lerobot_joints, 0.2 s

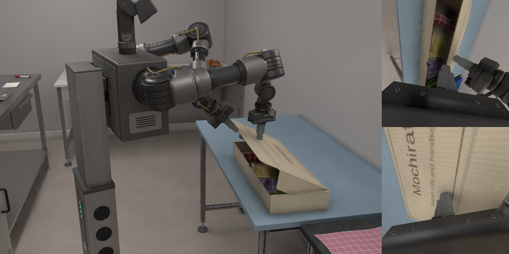R joints 101 12 -113 82 -67 15 71, 580 -108 180, 0 7 -100, -100 0 0, 0. L joints 111 -19 -118 117 -72 -37 120, 476 -75 222, 68 -21 -70, 67 -22 71, 0. Torso joints 789. Base. Camera -361 -1350 776, 42 84 -34, 90 -44 -1
{"right_j1.pos": 100.6, "right_j2.pos": 11.9, "right_j3.pos": -113.2, "right_j4.pos": 81.6, "right_j5.pos": -66.8, "right_j6.pos": 14.7, "right_j7.pos": 70.9, "right_grip.pos": 0, "left_j1.pos": 110.9, "left_j2.pos": -18.6, "left_j3.pos": -117.8, "left_j4.pos": 116.5, "left_j5.pos": -71.9, "left_j6.pos": -37.2, "left_j7.pos": 120.0, "left_grip.pos": 0, "t1.pos": 789.1, "forward.pos": 0.0, "left.pos": 0.0, "turn_left.pos": 0.0}

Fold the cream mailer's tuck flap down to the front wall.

{"right_j1.pos": 100.5, "right_j2.pos": 12.0, "right_j3.pos": -113.2, "right_j4.pos": 81.6, "right_j5.pos": -66.8, "right_j6.pos": 14.6, "right_j7.pos": 70.9, "right_grip.pos": 0, "left_j1.pos": 109.8, "left_j2.pos": -18.7, "left_j3.pos": -118.5, "left_j4.pos": 115.5, "left_j5.pos": -71.8, "left_j6.pos": -38.4, "left_j7.pos": 119.3, "left_grip.pos": 1, "t1.pos": 789.2, "forward.pos": 0.0, "left.pos": 0.0, "turn_left.pos": 0.0}
